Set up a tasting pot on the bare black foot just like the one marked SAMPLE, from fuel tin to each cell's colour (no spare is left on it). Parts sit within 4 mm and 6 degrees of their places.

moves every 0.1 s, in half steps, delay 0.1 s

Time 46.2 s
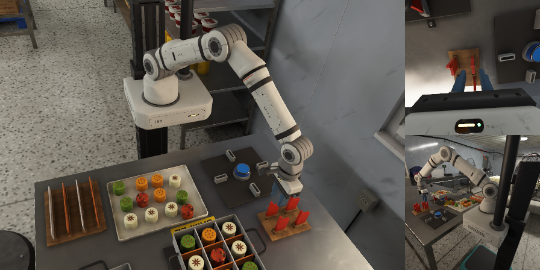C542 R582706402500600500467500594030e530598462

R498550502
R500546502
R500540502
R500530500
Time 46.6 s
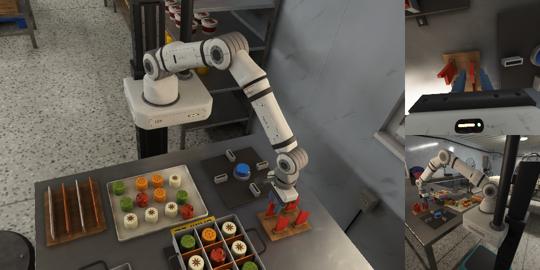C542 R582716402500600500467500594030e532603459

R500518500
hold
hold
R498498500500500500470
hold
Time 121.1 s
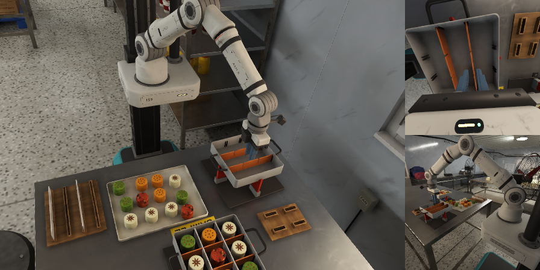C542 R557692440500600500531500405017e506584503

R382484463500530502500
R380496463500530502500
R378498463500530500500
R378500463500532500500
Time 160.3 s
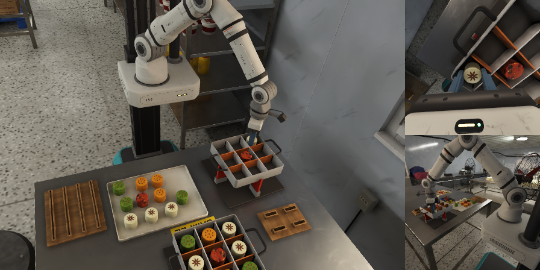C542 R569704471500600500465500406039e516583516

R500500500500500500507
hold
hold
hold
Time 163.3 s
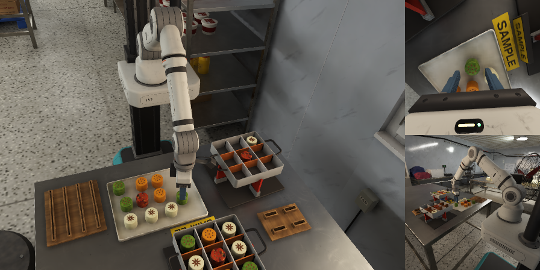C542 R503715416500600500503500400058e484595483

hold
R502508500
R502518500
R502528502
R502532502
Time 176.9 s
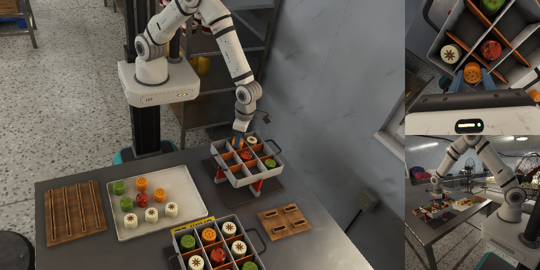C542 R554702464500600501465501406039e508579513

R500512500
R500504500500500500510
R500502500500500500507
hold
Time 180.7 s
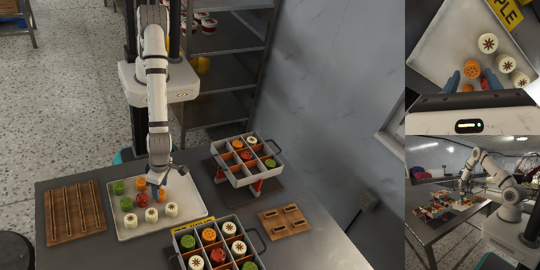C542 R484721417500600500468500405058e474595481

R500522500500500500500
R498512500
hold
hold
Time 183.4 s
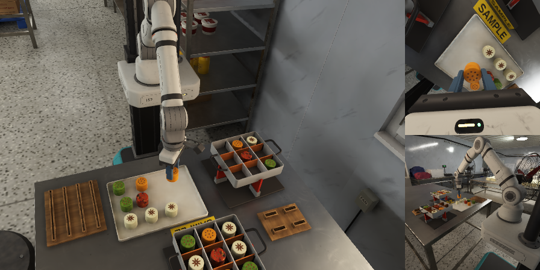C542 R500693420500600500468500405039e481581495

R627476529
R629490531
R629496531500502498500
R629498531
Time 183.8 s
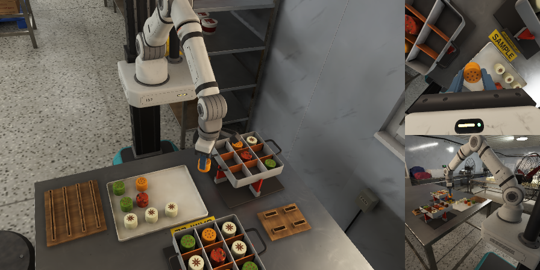C542 R528688426500600500466500406039e494583498

R627500531
R623500529500502500500
R615502527
R593506522
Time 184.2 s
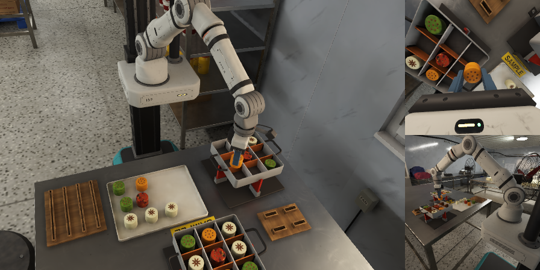C542 R555688432499600500465500406039e508590500

R567510515
R536512509
R516512503
R504506502
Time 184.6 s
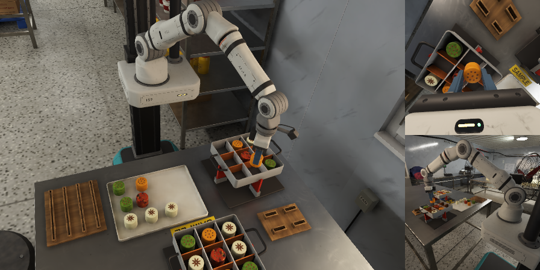C542 R568691434500600500465500406039e514594500

hold
hold
hold
R500508498
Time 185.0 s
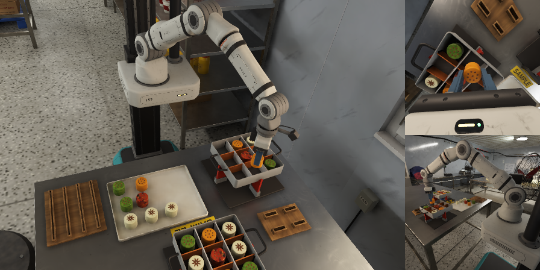C542 R568691435500600500465500406039e514594500

R500518498
R500528498
R500534500
R500536500500502498500
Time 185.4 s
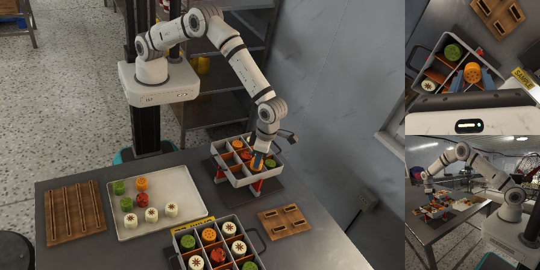C542 R568697434500600500465500406039e515597498

R502536500
R500530500
R500524500
hold
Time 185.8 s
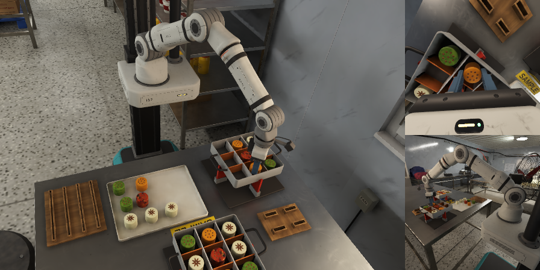C542 R568704434501600500464501407039e516600497

R498504502500498500510
R500500502500498500506
hold
hold
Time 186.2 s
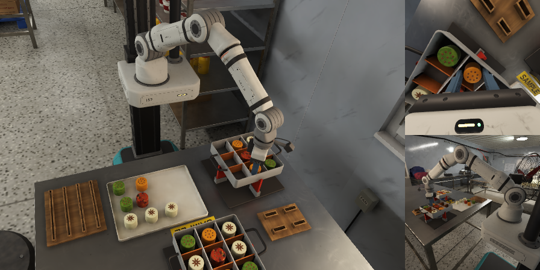C542 R568704434501600500465501406049e516600497

hold
hold
hold
hold
R498484500
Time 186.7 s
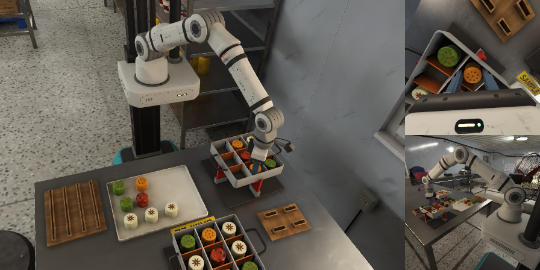C542 R568704434501600500465501406045e516600497

R496468498
R482450491
R461444482
R429458467
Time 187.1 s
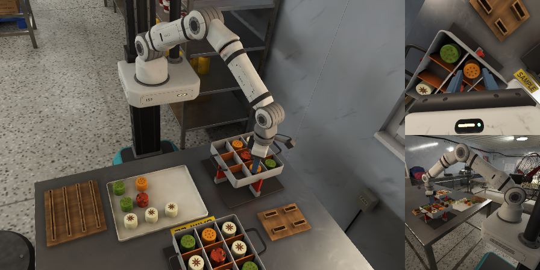C542 R566696433501600500465500406045e512595498

R402476456500500500512
R390490448
R386498449500498502500
R388500449
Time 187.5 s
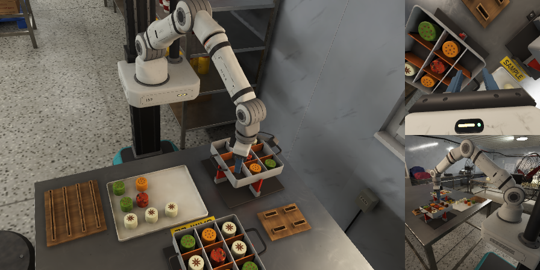C542 R544692424501600500465501406045e500590494

R388500449
R388504449500498500500
R388512451
R392526450498498502500
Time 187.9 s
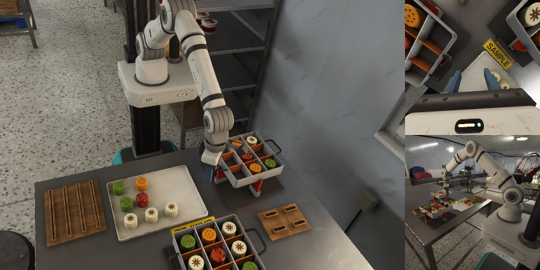C542 R520693413501600501467501406057e488590488

R398540452
R414558459
R433574469500500500500
R459572482500498500500
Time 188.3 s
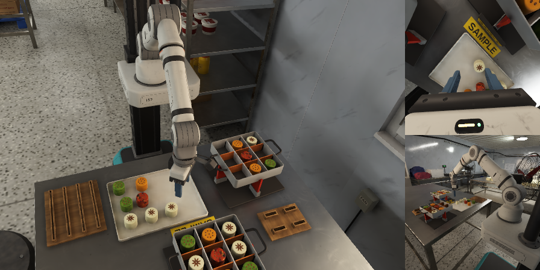C542 R499703404500600500467500405057e480597480

R482560491
R494538498
R498522500
R498508500
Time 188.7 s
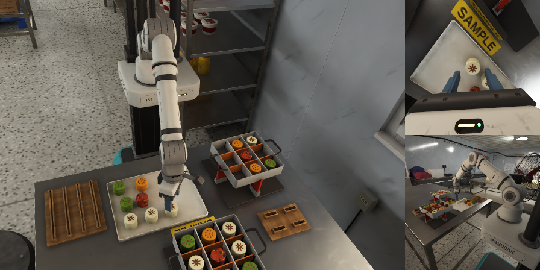C542 R495714402500600500468500405057e479603477

hold
hold
hold
R500508502
R500518502
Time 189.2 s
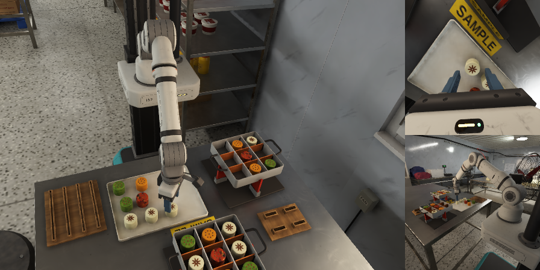C542 R495715402500600500468500405057e479603477

R500528500
R502532500
R500530500
R500522500
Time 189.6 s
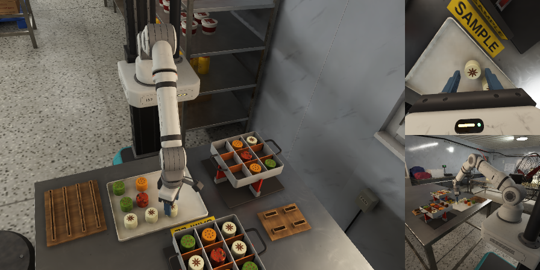C542 R495721402500600500468500405057e480607475

R500510500
hold
hold
R500500500500500500460
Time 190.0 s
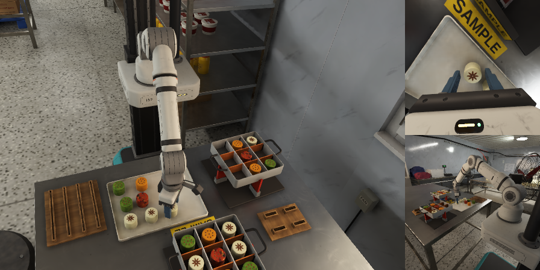C542 R495724402500600500468500405057e480608474

R500500500500500500460
R500500500500500500460
R500498500500500500460
R498498500500500500490
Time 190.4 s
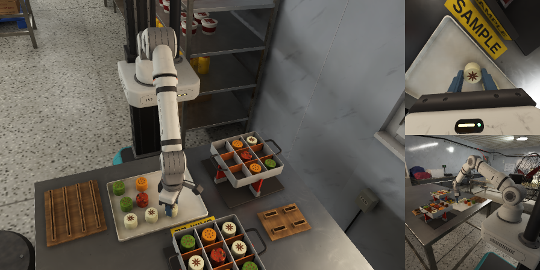C542 R495724402500600500468500405040e480608474

R498498500500500500490
R500500502500500500490
hold
hold
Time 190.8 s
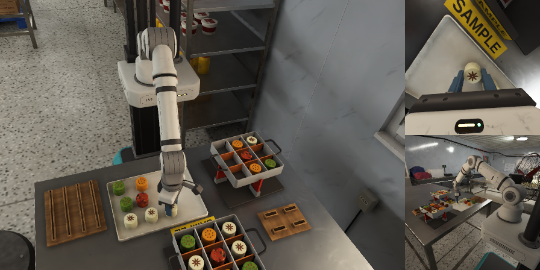C542 R495724402500600500468500405039e480608474

hold
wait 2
R500482500
R500464500
R504436504
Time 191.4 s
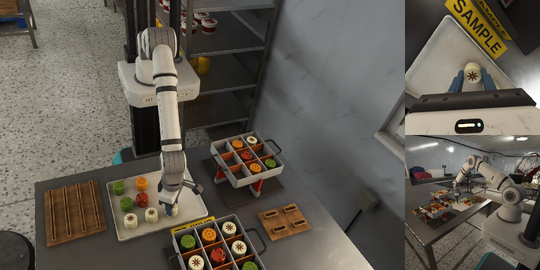C542 R495721402500600500468500405039e480605475

R512414509
R533398523500502500500
R554398538
R574412551
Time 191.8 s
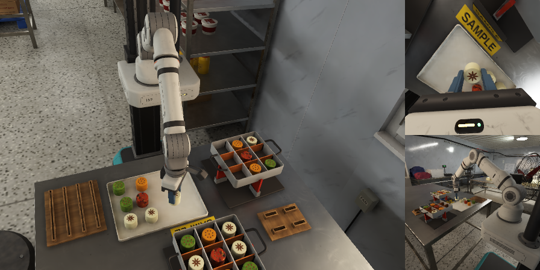C542 R500703405500600500467500405039e482593484

R589434560
R597456568502502500500
R603472572
R607484574
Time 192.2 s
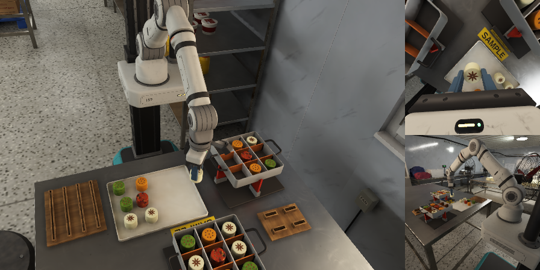C542 R520690419500600500467500406039e491584495

R607494574500502500500
R607496574
R605500574
R605500574
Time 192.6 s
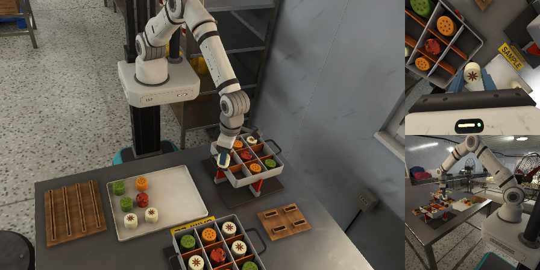C542 R543688434499600500466500406039e502582503

R605500574
R603500572500502498500
R595502566
R574506551
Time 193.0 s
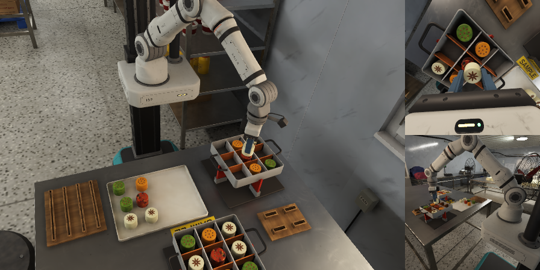C542 R566689449500600499465499406039e512584510

R554510536
R529512521
R512510509
hold
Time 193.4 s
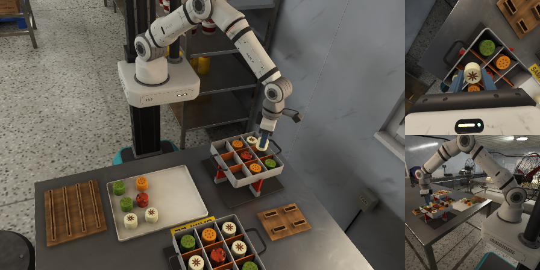C542 R576691456500600500465500406039e517586511

hold
R500500500
hold
R500502500
R500512500502500500500
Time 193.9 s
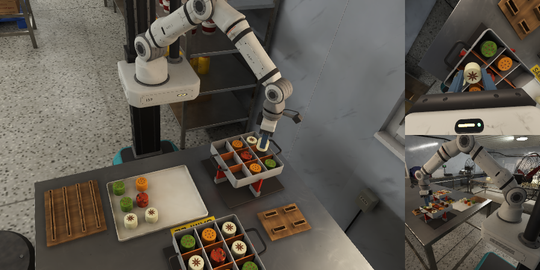C542 R576692456500600500465500406039e517587511

R500526498
R500540498
R498546500
R500542500
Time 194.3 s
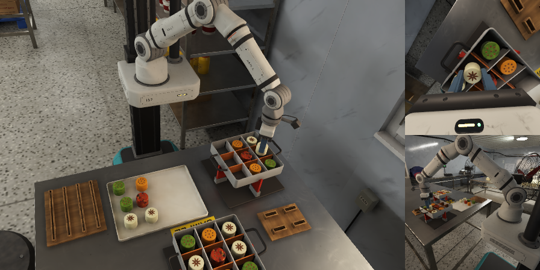C542 R576699456500600501465501406039e519590509

R500536500
R500520500
R498506502500500500510
R500500502500500500507
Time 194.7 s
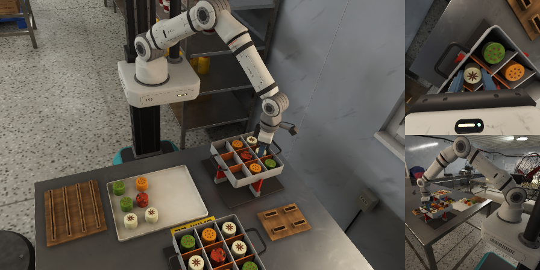C542 R576704456500600500465501406039e520592508

R500500500
R500500500
hold
hold
R500484500
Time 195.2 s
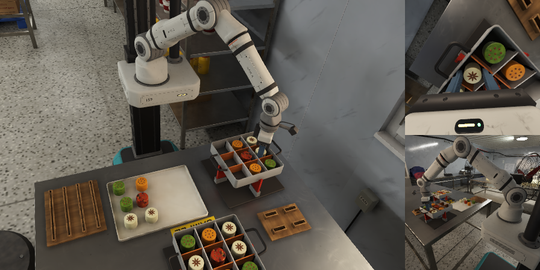C542 R576704456500600501465501406046e520592508

R496466498
R479448487
R457442472
R428458453
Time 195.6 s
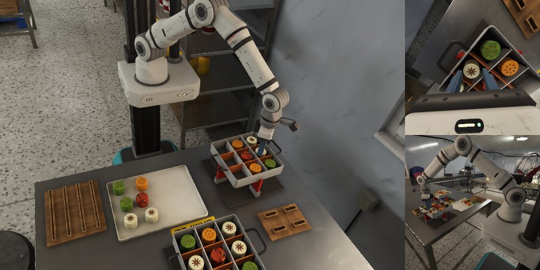C542 R574696454500600500465500406046e515587509

R403480438500500500512
R393494430
R391498430500498502500
R391498432
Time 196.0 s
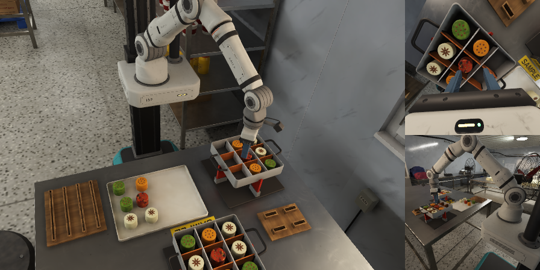C542 R553692441501600501465501406058e504584503

R391500432
R391500430
R393500430498498500500
R393502430
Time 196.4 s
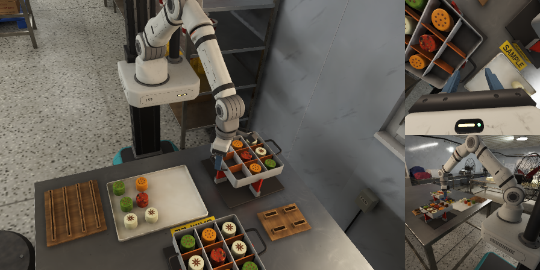C542 R529692427500600501466501406058e492584496

R391504432
R391508430
R393514432500498502500
R395524432
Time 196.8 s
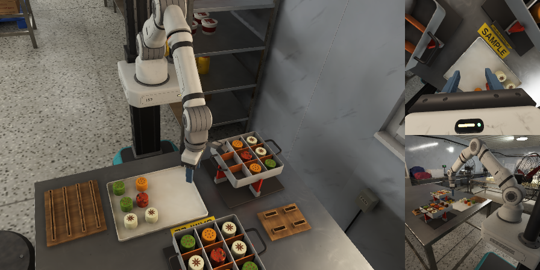C542 R505693412501600500467501406058e481588488

R399538434
R410554442
R424568453
R449568468498498500500
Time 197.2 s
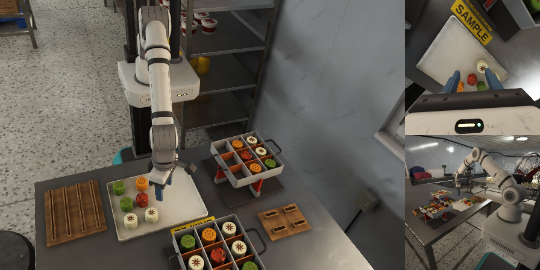C542 R484703399500600501467501405058e472600478

R473560483
R490542494
R498526498
hold
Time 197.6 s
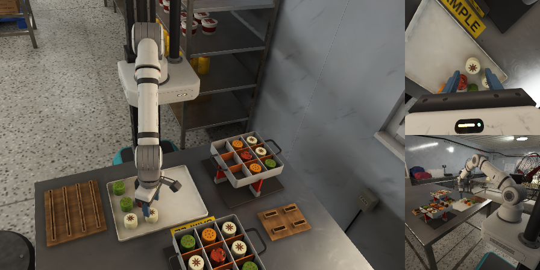C542 R479714396500600500468500405058e471606474

hold
hold
hold
R502508500
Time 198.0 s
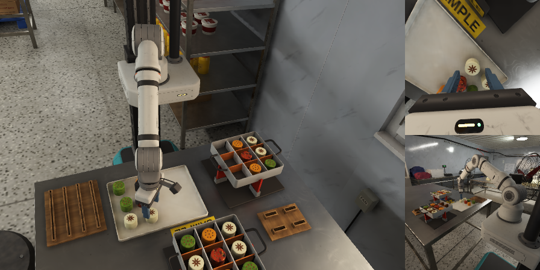C542 R479715396500600500468500405058e471606474

R502518502
R500528502
R500532500
R500530500
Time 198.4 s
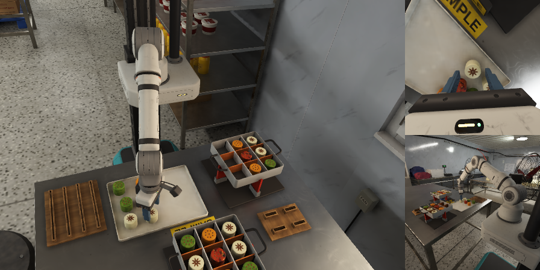C542 R479721396500600500468500405058e471609472

R500522500
R500510500
hold
hold
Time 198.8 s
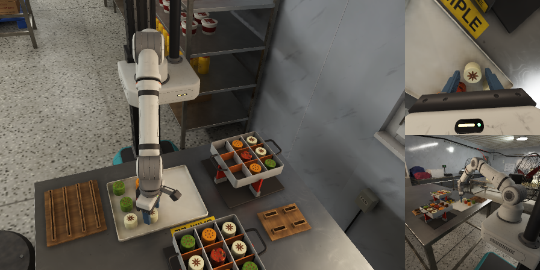C542 R479724396500600500468500405058e471611471

R500500500500500500460
R500498500500500500460
R500498500500500500460
R500500500500500500460
R500500500500500500460
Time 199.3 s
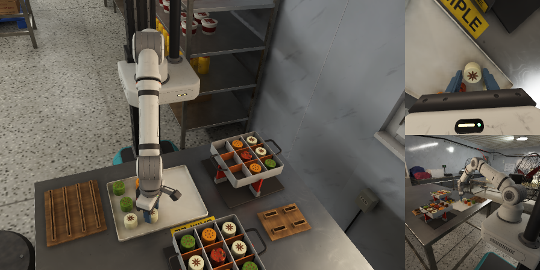C542 R479724396500600500468500405041e471611471

R500500500500500500490
R500500500500500500490
R500500502500500500490
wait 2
R500500500
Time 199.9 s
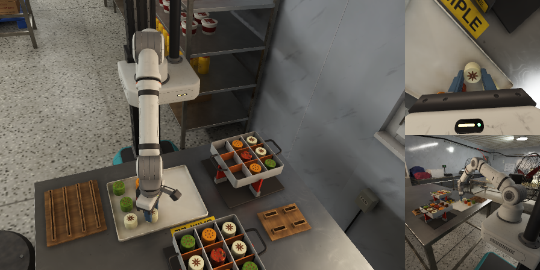C542 R479724396500600500468500405039e471611471

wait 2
R500486500
R502466500
R504436502
R512414506500502500500
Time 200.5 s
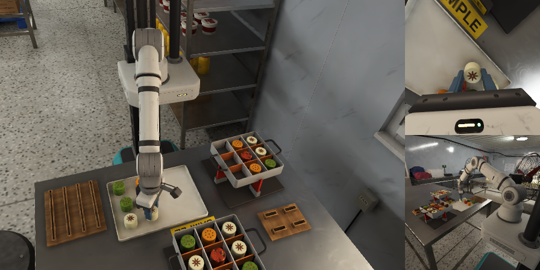C542 R479717396500600500468500405039e471606473

R531398513
R551394524
R574408535
R592430542502502500500
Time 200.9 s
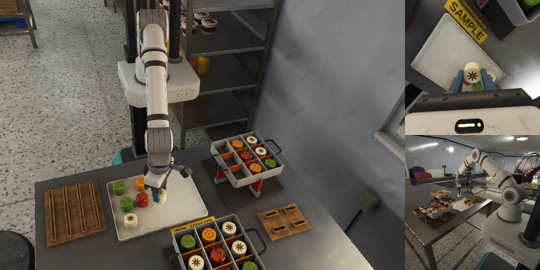C542 R490695400500600500467500405039e476594482

R606456548
R614474551
R616488553500502500500
R616494553
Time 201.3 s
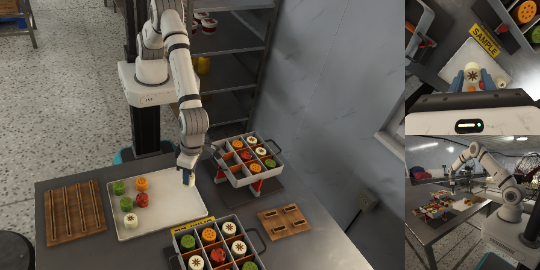C542 R514689411499600500466500406039e487588489

R616498553
R614500553
R610502550500502498500
R602502546
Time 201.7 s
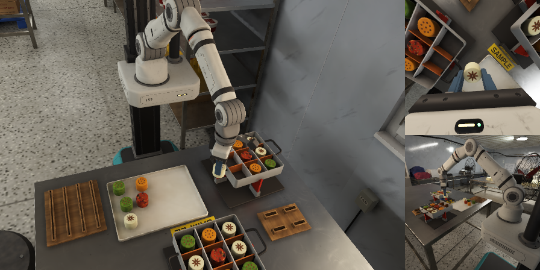C542 R539689422499600500465500406039e499589495

R582506537
R557510528
R531512515
R514510505
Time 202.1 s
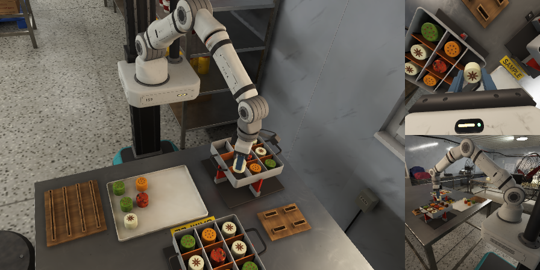C542 R552691427500600500465500406039e506591497

hold
hold
hold
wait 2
R500514500
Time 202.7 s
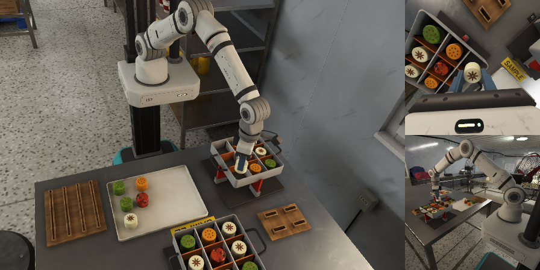C542 R553691428500600500465500406039e506591497

R500528500
R500542502
R500546502
R500544502
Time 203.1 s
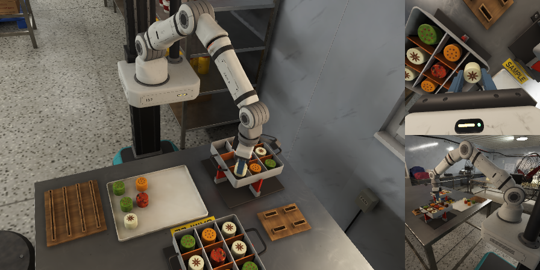C542 R553698428500600500465500406039e508595495

R500534500
R500520500
R500506500500502500510
R500502500500502500507
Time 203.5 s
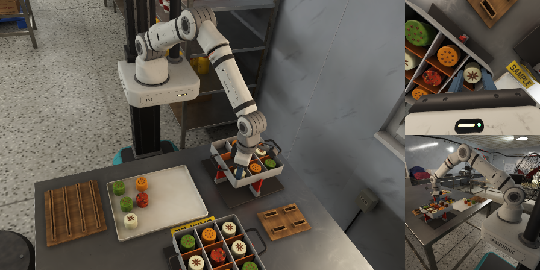C542 R553704428500600500465500406039e509597493

hold
hold
hold
hold
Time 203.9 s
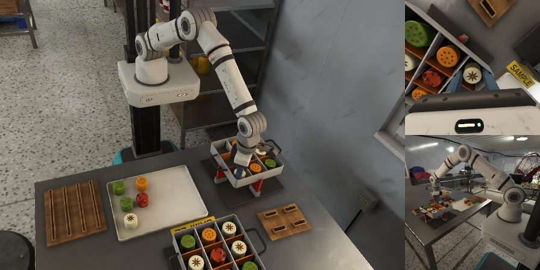C542 R553704428500600500464500407046e509597493

R498484500
R496466500
R480448493
R455444482500498500500
